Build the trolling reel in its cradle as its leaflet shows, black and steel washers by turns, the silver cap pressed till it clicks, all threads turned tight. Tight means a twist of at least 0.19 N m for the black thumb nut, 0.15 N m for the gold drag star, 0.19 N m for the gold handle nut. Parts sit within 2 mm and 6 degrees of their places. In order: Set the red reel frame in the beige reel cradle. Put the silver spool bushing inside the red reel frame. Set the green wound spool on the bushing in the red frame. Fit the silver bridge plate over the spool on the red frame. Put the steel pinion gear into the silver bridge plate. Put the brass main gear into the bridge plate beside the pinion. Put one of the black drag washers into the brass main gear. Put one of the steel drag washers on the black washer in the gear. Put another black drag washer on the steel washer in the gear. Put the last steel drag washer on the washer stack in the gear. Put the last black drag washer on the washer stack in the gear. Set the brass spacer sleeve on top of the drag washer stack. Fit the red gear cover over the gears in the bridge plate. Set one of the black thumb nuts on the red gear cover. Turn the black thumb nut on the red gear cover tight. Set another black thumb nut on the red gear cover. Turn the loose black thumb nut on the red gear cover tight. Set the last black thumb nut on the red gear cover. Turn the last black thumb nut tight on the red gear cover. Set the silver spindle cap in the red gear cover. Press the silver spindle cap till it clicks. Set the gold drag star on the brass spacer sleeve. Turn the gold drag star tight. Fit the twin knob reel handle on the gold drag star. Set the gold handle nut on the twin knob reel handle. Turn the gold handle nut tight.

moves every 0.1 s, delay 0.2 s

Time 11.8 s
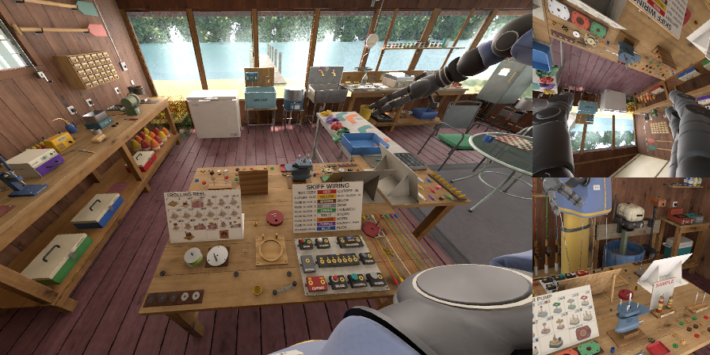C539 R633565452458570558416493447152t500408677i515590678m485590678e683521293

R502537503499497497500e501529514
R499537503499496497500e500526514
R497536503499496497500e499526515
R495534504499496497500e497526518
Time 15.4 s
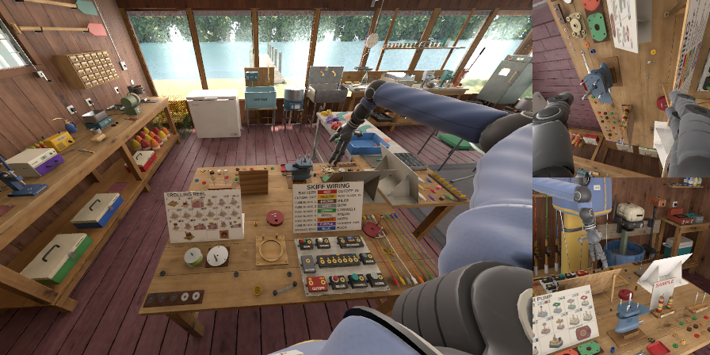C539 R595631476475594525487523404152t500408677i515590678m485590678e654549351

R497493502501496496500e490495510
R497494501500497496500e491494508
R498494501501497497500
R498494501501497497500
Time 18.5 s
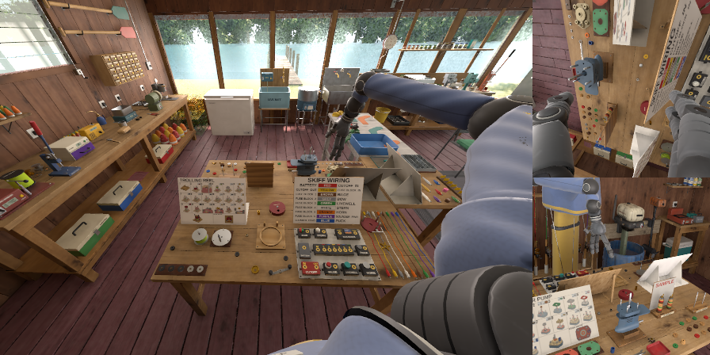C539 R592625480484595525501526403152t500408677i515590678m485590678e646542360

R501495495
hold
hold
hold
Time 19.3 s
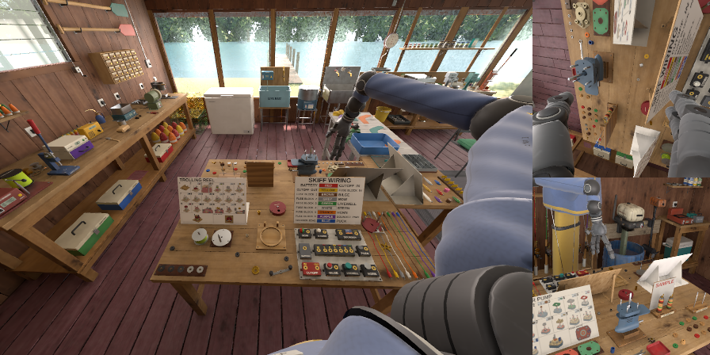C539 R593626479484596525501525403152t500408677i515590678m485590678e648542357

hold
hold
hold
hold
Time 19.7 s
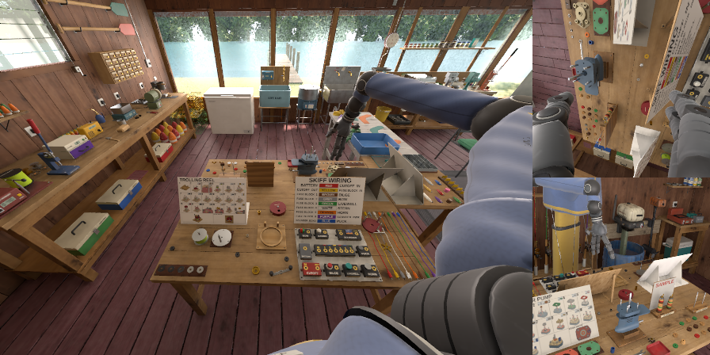C539 R593626478484596525501525403152t500408677i515590678m485590678e648542356

hold
hold
hold
hold
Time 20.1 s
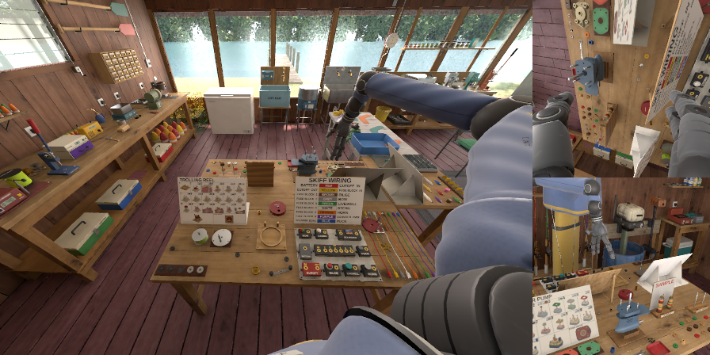C539 R593626479484596525501525403152t500408677i515590678m485590678e648542356

R500498497t500506500i500494500m500494500
R501498496t500512500i500488500m500488500
R505498492t500511500i500489500m500489500
R509498488t500509499i500490499m500490499
R514498483t500507499i500489499m500489499
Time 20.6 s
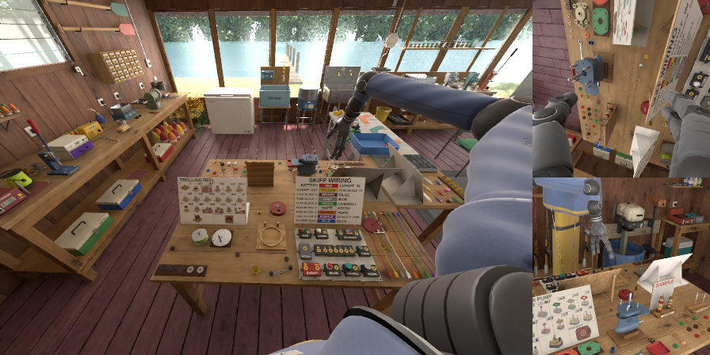C539 R594626478484596525501525403141t500417677i515581679m485581679e649542356

R518498479499500499500t500506500i500489500m500489500
R522497475t500506500i500488500m500488500
R523498473498500499500t500507500i500488500m500488500
R524498473498501499500t500508500i500488500m500488500
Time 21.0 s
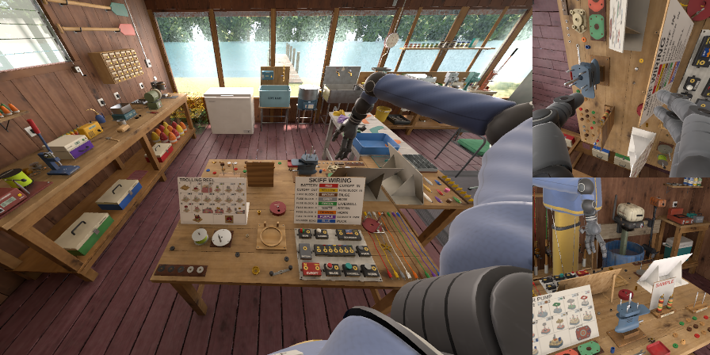C539 R600626471485596524501525403118t500426677i515567678m485567678e654543351

R523498473497501499500t500508500i500488500m500488500
R523498473497500498500t500509500i500488499m500488499
R524497473497500498500t500509500i500488493m500488493
R524497473496500498500t500510500i500488488m500488488
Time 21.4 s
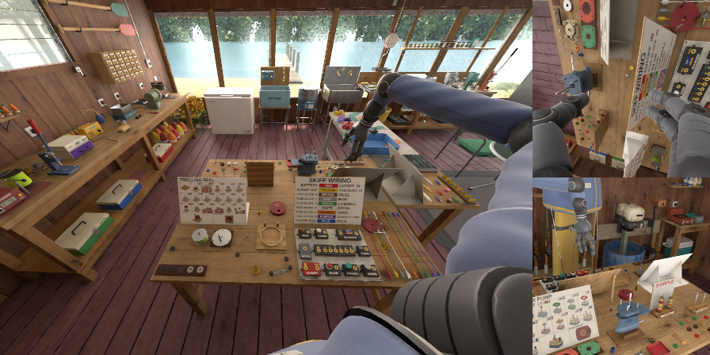C539 R610626461487597522500522403094t500436677i515552678m485552678e662546342

R523498473496501498500t500510500i500487484m500487484
R518499478496501498500t500510499i500495492m500495492e506499491
R514499483t500512490i500497494m500497494e504494493
R510497487498500498500t500512485i500498498m500498498e502492496
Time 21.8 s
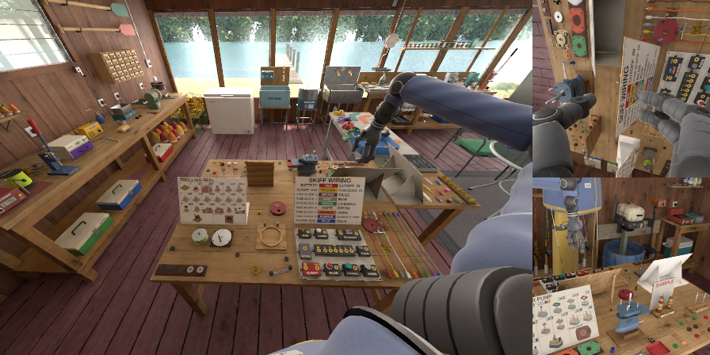C539 R621626450489598518500518402064t500448677i515535663m485535663e667548335

R510498487498500498500t500511485e501491497
R510499486497500499500t500508496i500497499m500497499e501491497
R511500485497500499500t500496504i500499499m500499499e503492494
R512500485498501499500t500498500e503494494
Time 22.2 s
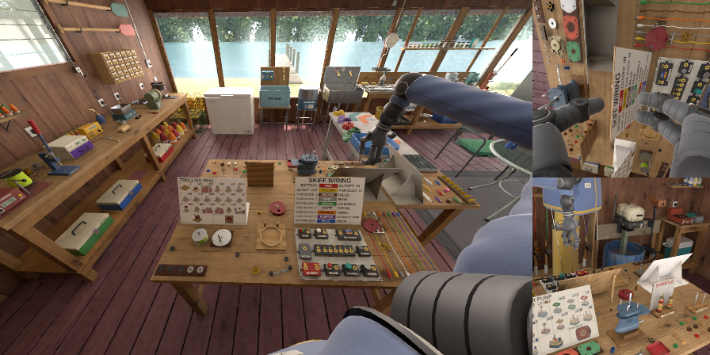C539 R626626445492599515500515401046t500464661i515533660m485533660e670545331

R512500486498501498500t500502495e503494494
R514509483497500498500t500506496i500496499m500496499e504498493
R518524478496500498500t500510497i500492498m500492498e506507491
R523538473496501498500t500501499i500499500m500499500e508516488
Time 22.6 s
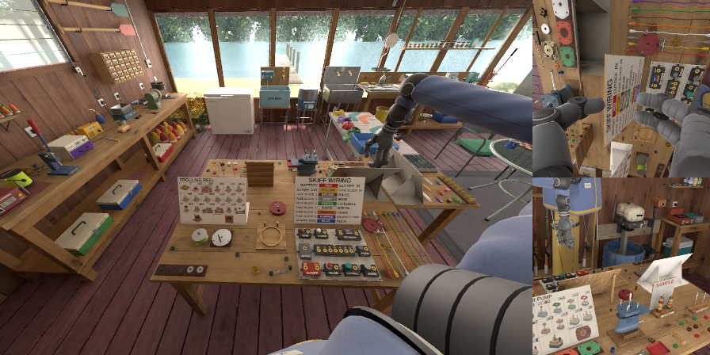C539 R631627440493599512500512401045t500465660i515532660m485532660e672543328

R525545472496501498500i500504501m500504501
R525547472497501498500
R524549472497501497500i500503501m500503501
R524548472497501498500
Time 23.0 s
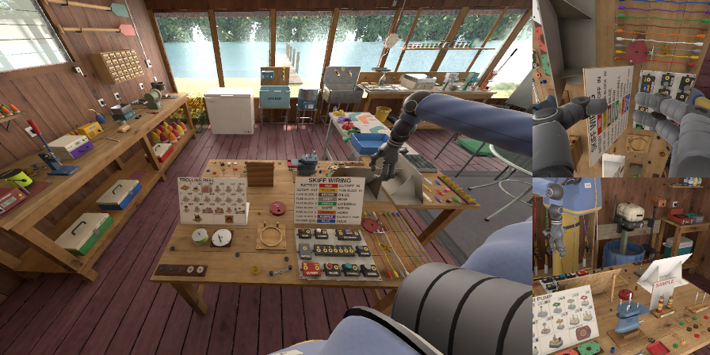C539 R641644430496600506499506400040t500468659i515530659m485530659e676549322

R523548472498500498500
R524549471498500499500
R524548472498500499500
R524547474e504514488
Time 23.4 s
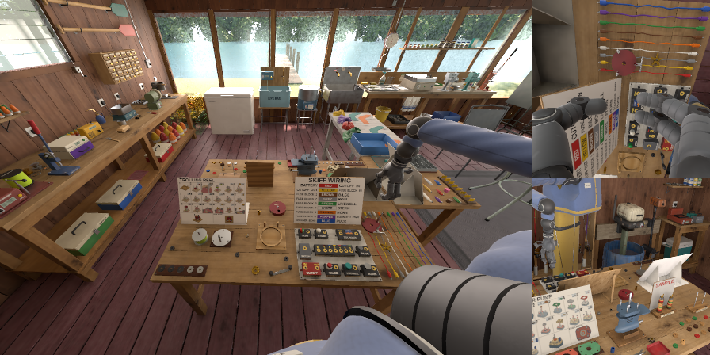C539 R651665419499600502499502400043t500467659i515532660m485532660e679557315

R521547476500500499500e504513488
R517547479500501499500e501507496
R513545483e498497505
R509535488
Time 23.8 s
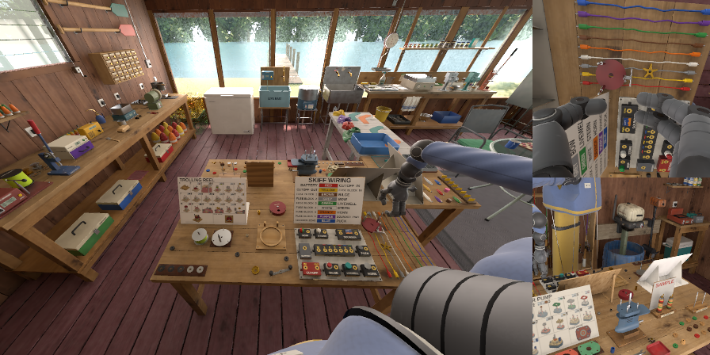C539 R661686410500600500499500400043t500467659i515532660m485532660e682563309

R505522492
R501509496
hold
hold
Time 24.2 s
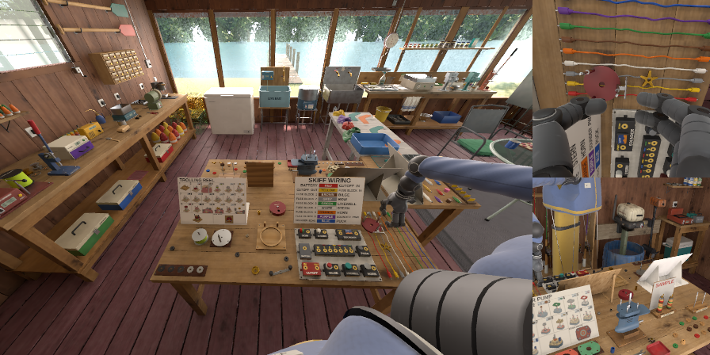C539 R665700406500600500498500400043t500467659i515532660m485532660e681563310

R500498498
hold
hold
R498499499
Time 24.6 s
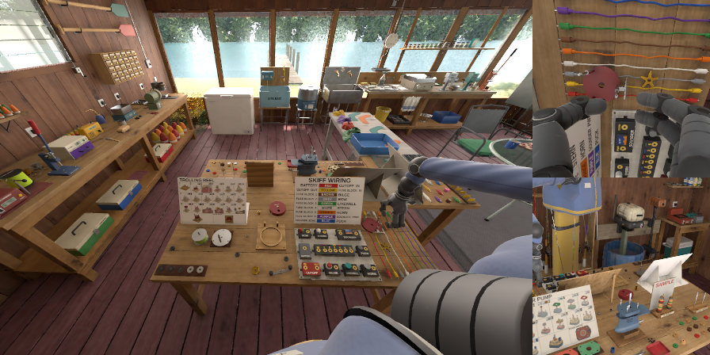C539 R665700406500600500498500400043t500467659i515532660m485532660e681563310

R497507499
R496517499500499500500
R496526499
R497530499500500500500
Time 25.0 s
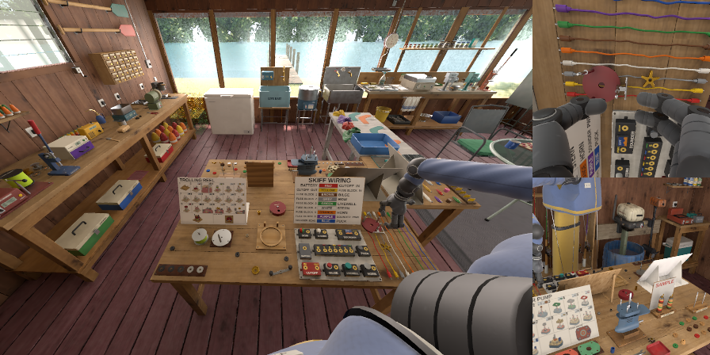C539 R664703406500600500498500400043t500467659i515532660m485532660e681562312

R498532499
R499531498
R500530498
R500529497
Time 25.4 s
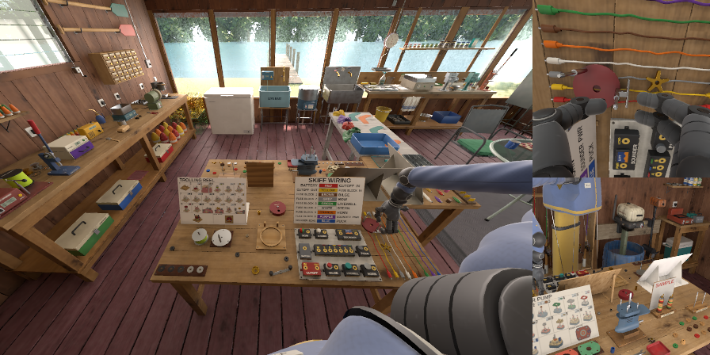C539 R663716406500600499499499400043t500467659i515532660m485532660e676558322

R499522498e487508521
R499515498t500506500i500496500m500496500e491509513
R499507498t500514500i500488500m500488500e495508507
Ri500488500m500488500e497506504
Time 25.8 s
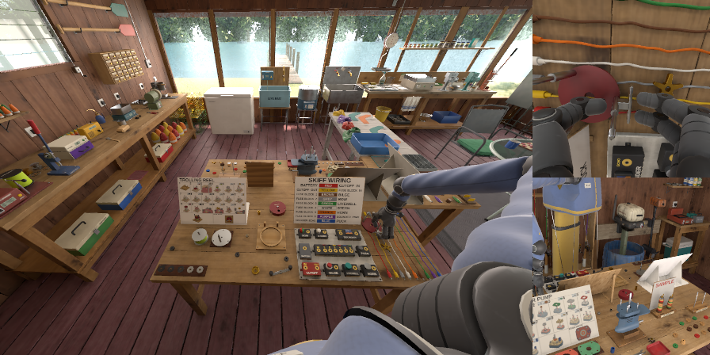C539 R663728406500600499498499400042t500467659i515532660m485532660e670559331

R500498499t500509500i500488500m500488500
Rt500498498i500499498m500499498
Rt500505494i500494495m500494495
Rt500513491i500489493m500489493
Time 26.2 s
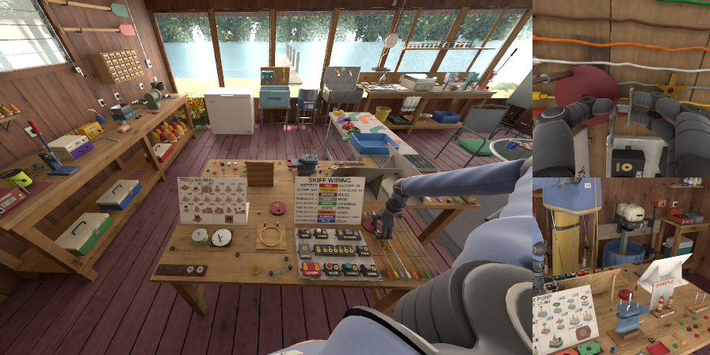C539 R663729406500600500498500400025t500476660i515523662m485524662e670561331

Rt500514492
Rt500516493i500487495m500487495
Rm500486495
hold
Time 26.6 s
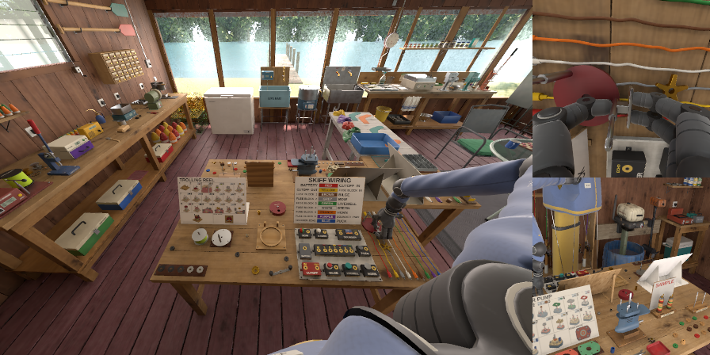C539 R663730406500600500498500400024t500476657i515523659m485523659e670561331

Rt500515492i500486494
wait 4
R500497499
hold
hold
hold
R500490498
R500481498e506502490
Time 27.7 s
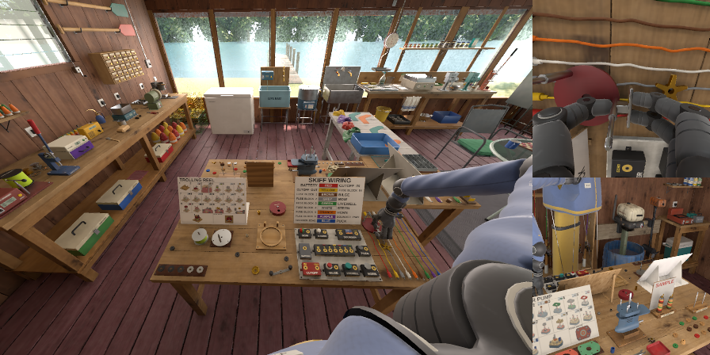C539 R664730406500600500499500400024t500476658i515522659m485523660e670561331

R499466499e512502477
R498452498e515501472
R493443499500503500500e514497474
R484442500500507500500
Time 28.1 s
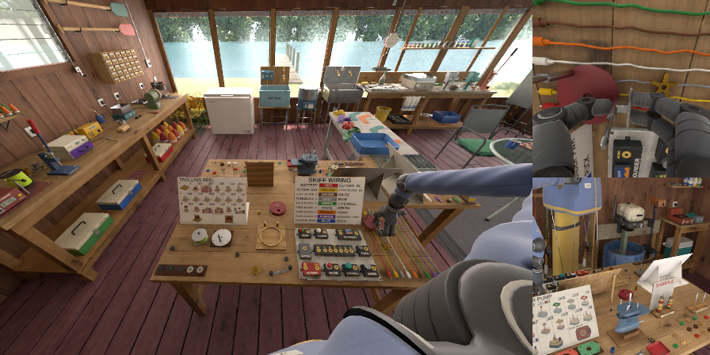C539 R663720406500600500499500400024t500476658i515522659m485522660e674561325

R466444503500515500500
R450448503500524500500
R439461504500531500500
R437475503500535500500
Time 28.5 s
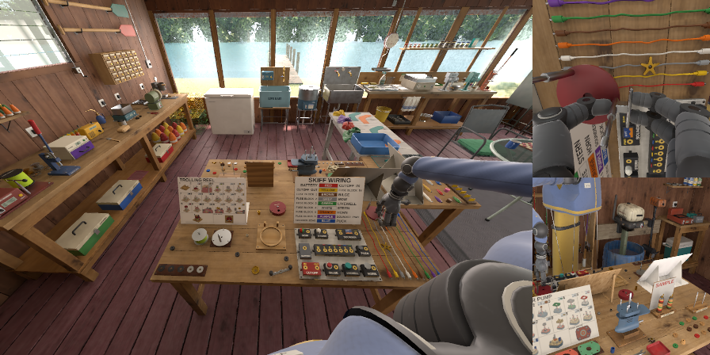C539 R654698407500600500483500401024t500476658i515522659m485522660e680560314

R436487504500536500500
R437494503500537500500
R437498503500537501500
R438498502500536501500
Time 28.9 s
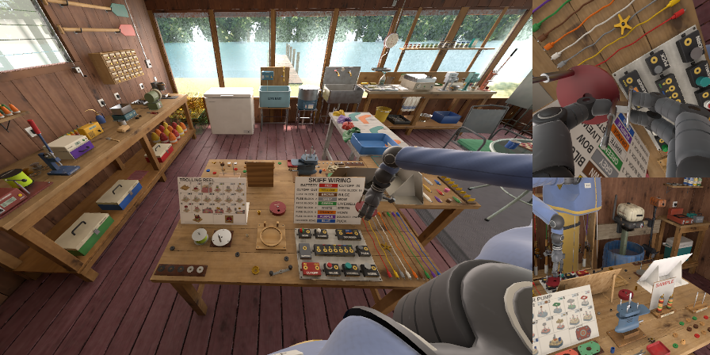C539 R629689408501600500438501422024t500476658i515522659m485522660e677558319

R438498502500536501500
R438497502500536500500e477499535
R438498502500536500500e473499538
R438497503501536500500e471501538
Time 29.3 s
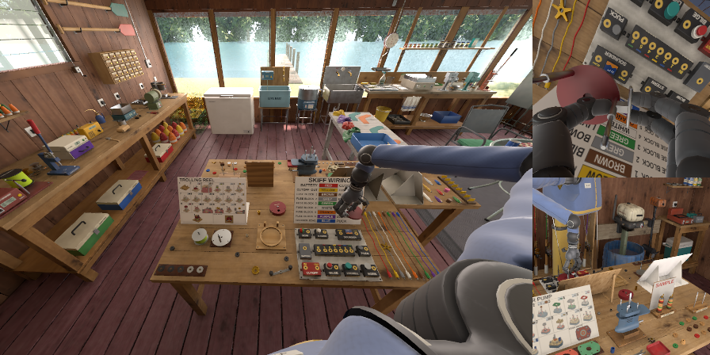C539 R604689409500600500407500464024t500476658i515522659m485522660e669559332

R438498502501536500500e470504536
R438498502500537500500e468504536
R436498502500538501500e463505538
R436499502500538500500e461507537
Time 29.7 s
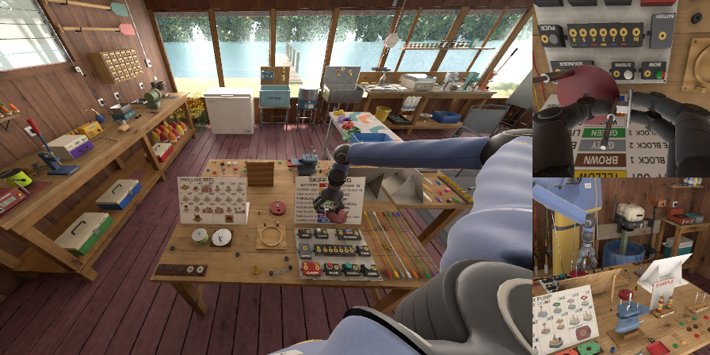C539 R579689410501600500401501515024t500476658i515522659m485522660e658559348

R435499502500538500500e459508536
R435508502500538500500e455513536
R434519502501539500500e451520535
R433532502500540500500e446526534
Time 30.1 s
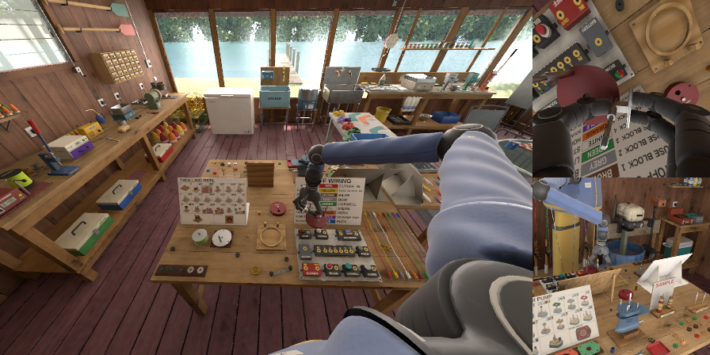C539 R552690411500600500424501565024t500476658i515522659m485522660e641562363

R434541502500540500500e442533531
R436545502500537500500t500516491i500488495m500487494e442537526
R440543502501532500500e447538519
R456532501501522501500e460529512
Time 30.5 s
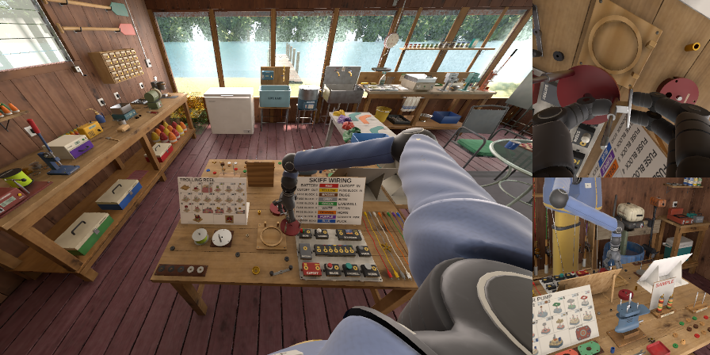C539 R525705412501600499471501596024t500476658i515522659m485522660e619571377

R473519499501513501500
R489508500501506501500
R497505499
R500504499
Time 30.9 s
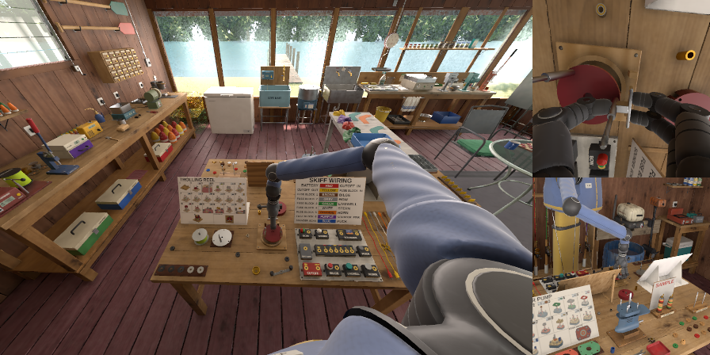C539 R509718412501600499500501600024t500476659i515522659m485522659e602583383

R500503499
R499501499
R499500499
hold
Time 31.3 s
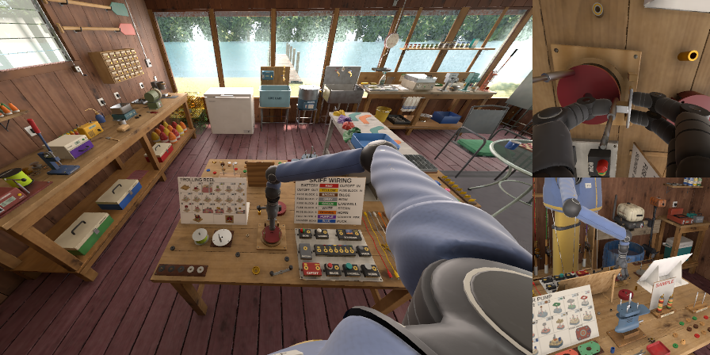C539 R508720413500600500500500600024t500476659i515522659m485522659e600585383

R500498499
hold
hold
hold
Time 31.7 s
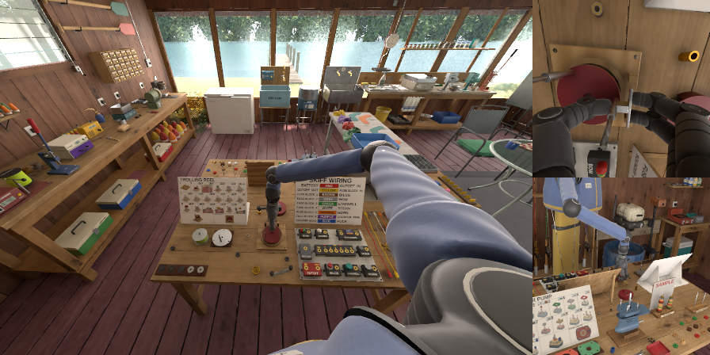C539 R509721413500600500500500600024t500476659i515522659m485522659e600585383

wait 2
R499498499
R499499499
hold
R500498498
hold
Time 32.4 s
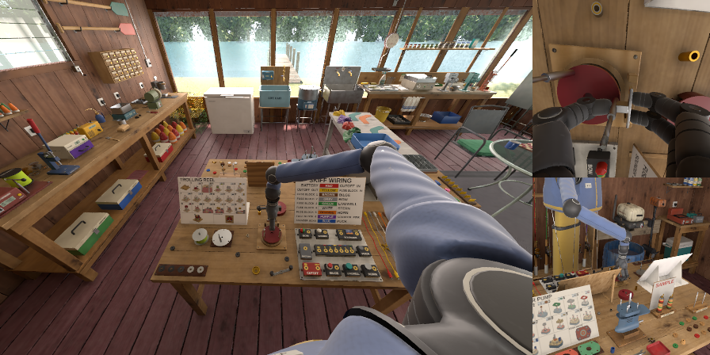C539 R508721413500600500500500600024t500476659i515522659m485522659e600585383

hold
R499498499497501500500
R499499500494501500500
R499500501494501500500
R500502499
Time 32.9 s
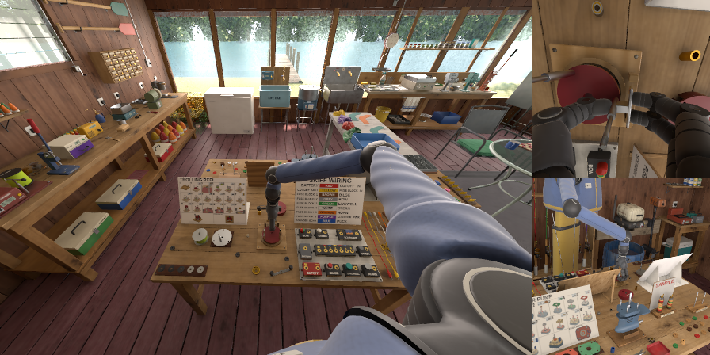C539 R508721413500600499500501600024t500476659i515522659m485522659e600586383

R500503498
R500503498
R500503499
R499503499
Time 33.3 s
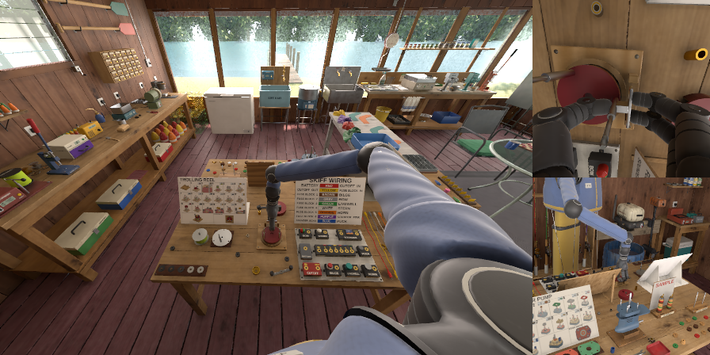C539 R509723413500600494501506600024t500476659i515522659m485522659e598587383

R499503499
R499502499
R500503498
R500503498
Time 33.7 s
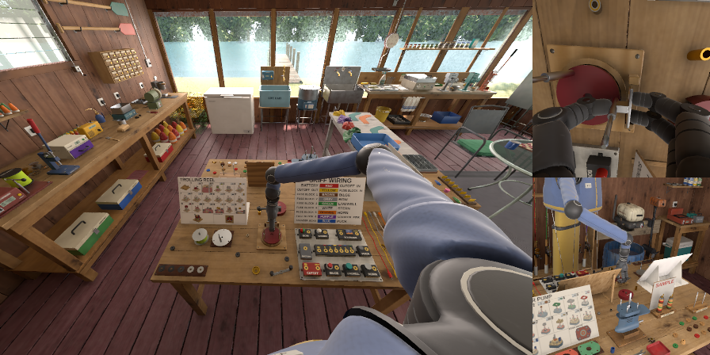C539 R508725413500600494501506600024t500476658i515522659m485522659e597588383

R500502498
R500497498
R500496498
hold
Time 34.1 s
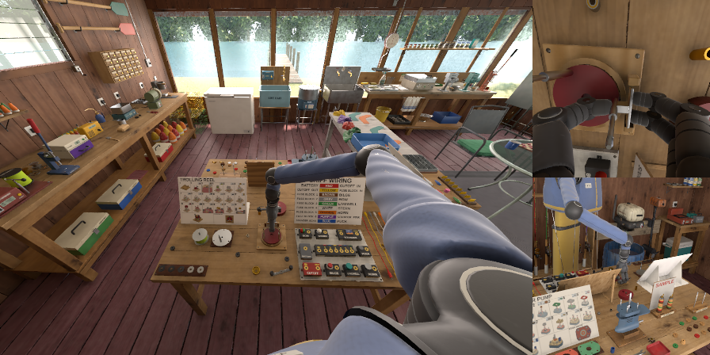C539 R509726413500600493501507600024t500476658i515523660m485522659e597589383

hold
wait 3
R500500498
R500502498
hold
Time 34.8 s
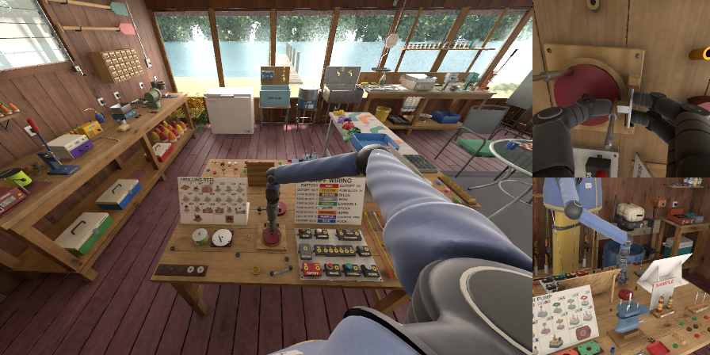C539 R509726413500600494501506600024t500476658i515523660m485522659e597589383

hold
Rt500511494i500490496m500491496
Rt500503499i500497499m500497499
R499499498t500499500i500501500m500501500
Rt500498500i500502500m500502500
R499498498t500497500i500503500m500503500
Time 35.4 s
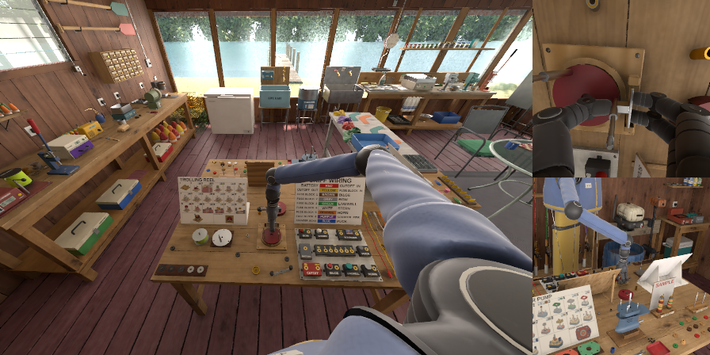C539 R509726413500600493502507600025t500476658i515523660m485523660e597589383

Rt500496501i500504500m500504500
R500497498501500500500t500496501i500504500m500504500
R500495498
R499490499i500501500
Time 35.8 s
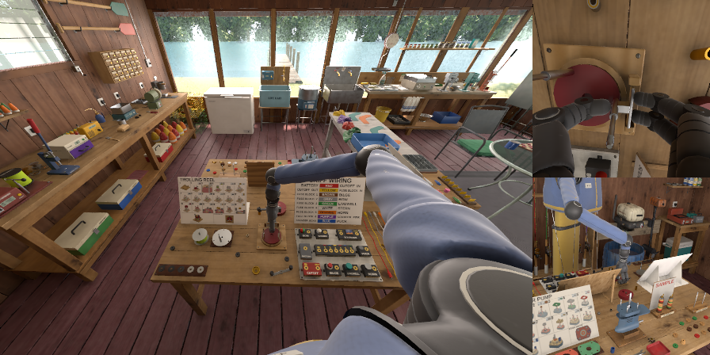C539 R509726413500600493501507600032t500472658i515527660m485526660e597589383

R499482500
R499467500
R499453499e509477502
R500446499e508472503
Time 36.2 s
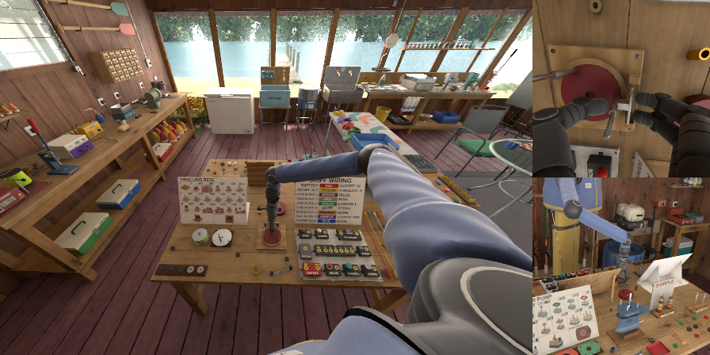C539 R508723413500600494501506600037t500469659i515529660m485529660e598588383

R498446498t500505500i500495500m500496500
R492455497499496499500t500506500m500495500
R482469494500491499500i500495500m500495500
R463495488501480499500t500503500i500496500m500495500
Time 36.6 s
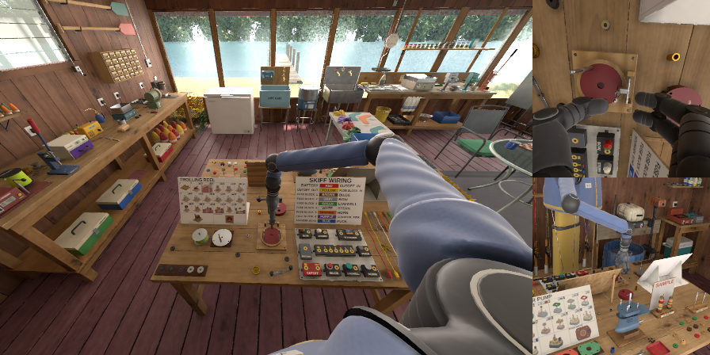C539 R508703413499600495501505600035t500471659i515528660m485528660e603577384

R448518483502471500500i500497500e453509514
R438536480502465500500t500499499i500498499m500499500e441517514
R439543481503465501500t500504497i500495498m500496498e441522510
R451546483503472501500t500500499i500498500m500499500e450525505
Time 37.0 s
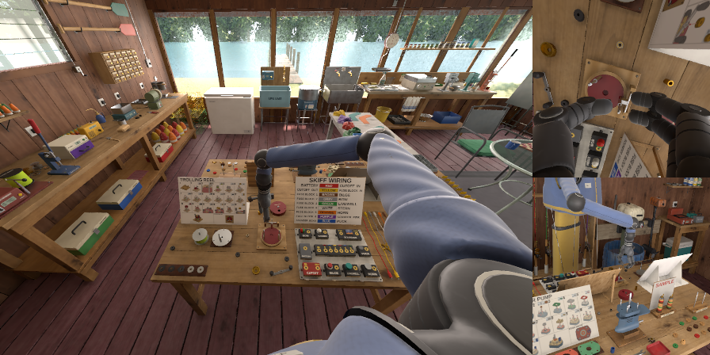C539 R495699409501600496475504597024t500476659i515523660m485522660e591576388

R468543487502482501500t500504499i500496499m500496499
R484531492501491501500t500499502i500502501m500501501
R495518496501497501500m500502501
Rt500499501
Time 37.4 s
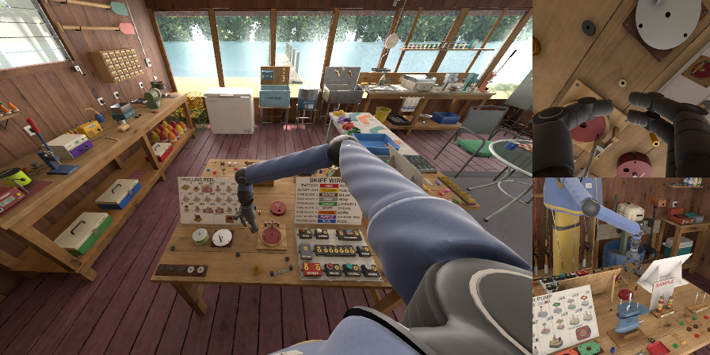C539 R476718403502600499439502579020t500477657i515519659m485520659e571585390

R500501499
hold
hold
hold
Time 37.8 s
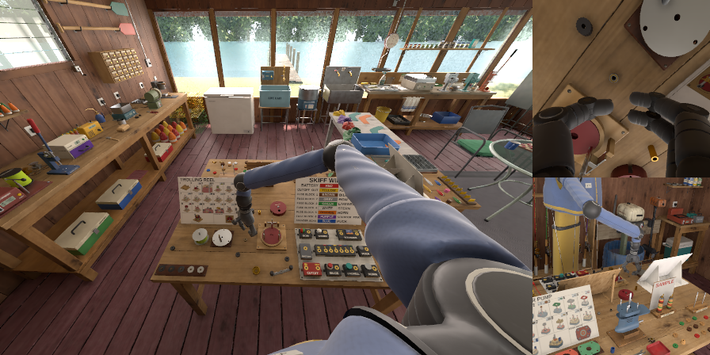C539 R474723402501600500437501578022t500477658i515521660m485521660e568588390

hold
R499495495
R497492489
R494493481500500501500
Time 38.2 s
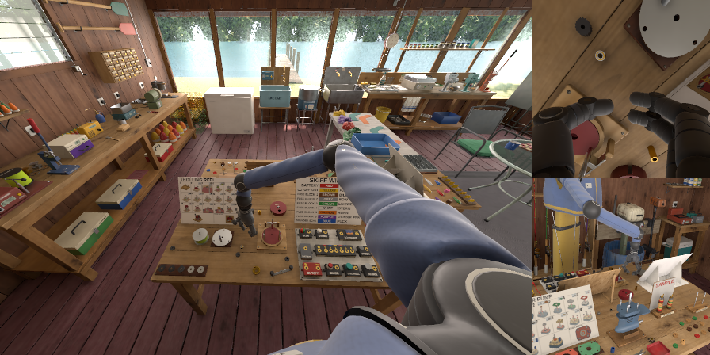C539 R474723402501600500437501578022t500477658i515521660m485522660e568588390

R492496475
R493500478
R494503486
R497503493
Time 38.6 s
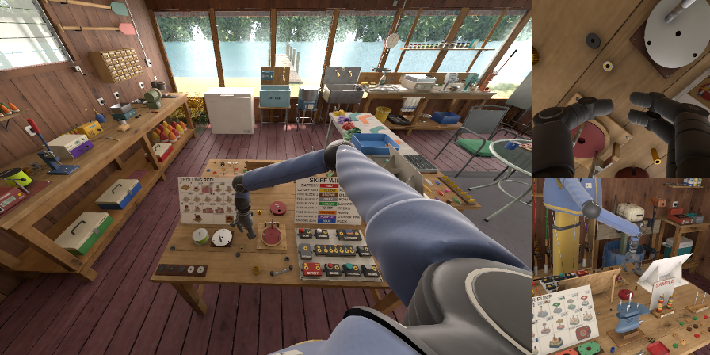C539 R472721396500600500437500578022t500477658i515521660m485522660e569588389

hold
hold
hold
hold
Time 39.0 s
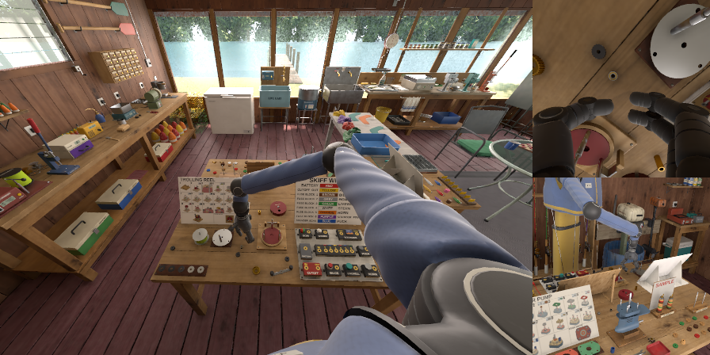C539 R471722392500600500437500578022t500477658i515521660m485522660e568590389

R496496491e497498501
R493495483
R492497479
R493501479
R495502487
